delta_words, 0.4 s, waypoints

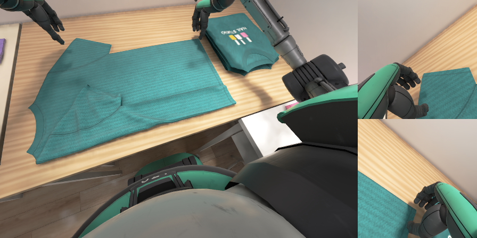R 110 334 551, -1 100 1, -34 -1 94, 40, tips 15 20 124, 21 75 125, 4 74 125, -13 75 121, -27 77 109. L -384 294 420, -3 100 7, 34 8 -94, 46, tips 15 -16 124, 21 -78 125, 4 -77 125, -12 -78 122, -27 -80 109. Base. Head -20 56. Camera 388, 7 92 38, 100 -7 0

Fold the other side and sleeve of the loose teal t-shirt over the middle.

R right 2 down 24 near 3 tipaway 0 open 1t500500500m500500500r500500500l500500500 L left 24 down 45 away 62 tipnear 2 open 1t500500500i500500500m500500500r500500500l500500500 B500500500
